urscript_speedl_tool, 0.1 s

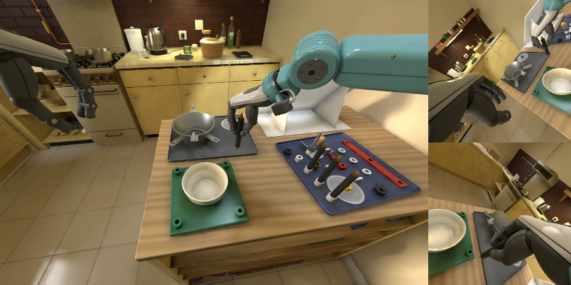R 71 261 337, -2 100 2, -74 -3 67, 6, tips 16 34 124, 25 54 126, 6 56 125. L -229 136 210, -1 100 0, -17 0 -98, 25, tips 15 -27 124, 24 -66 125, 6 -68 125. Base. Camera 1298, 0 67 74, 100 0 0

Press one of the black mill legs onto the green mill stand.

speedl(in_tool([0.171, 0.145, 0.002, 0.00, 0.00, 0.00]), a=5) # right
rq_move(255) # right
set_thumb([0.000, 0.000, 0.000]) # right
set_index([0.000, 0.000, 0.000]) # right
set_middle([0.000, 0.000, 0.000]) # right
speedl(in_tool([0.000, 0.000, 0.000, 0.00, 0.00, 0.00]), a=5) # left
rq_move(218) # left
set_thumb([0.000, 0.000, 0.000]) # left
set_index([0.000, 0.000, 0.000]) # left
set_middle([0.000, 0.000, 0.000]) # left
set_base([0.000, 0.000, 0.00])
